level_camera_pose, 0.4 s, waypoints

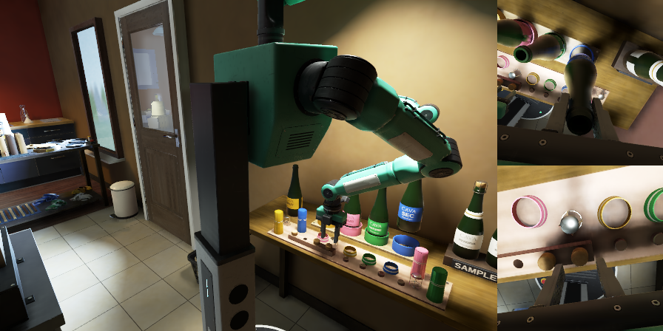R 316 623 994, 0 100 1, 74 1 -67, 45. L 629 340 992, -1 100 0, 85 1 -52, 31. Base. Camera 700, -1 30 96, 100 2 0
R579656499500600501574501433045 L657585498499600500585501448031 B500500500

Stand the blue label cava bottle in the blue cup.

L660595502499600500586501449000
